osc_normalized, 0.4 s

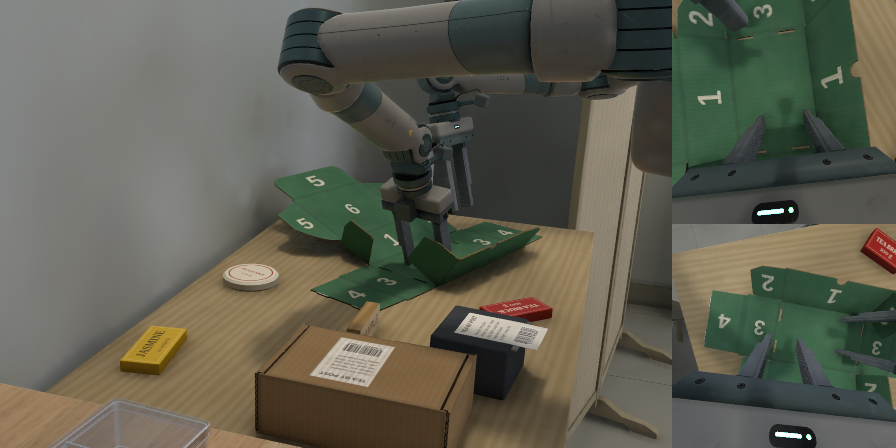R 571 -197 95, -28 1 -96, -1 100 1, 46. L 534 -42 18, 0 -34 -94, -100 0 0, 70. Base. Camera -303 1220 573, 61 -73 -31, -76 -65 3

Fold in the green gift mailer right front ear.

[-0.097, -0.513, 0.012, 0.145, -0.257, -0.039, 0.99, -0.002, -0.003, 0.001, 0.000, 0.000, 0.000, -0.10, 0.000, 0.000, 0.000]
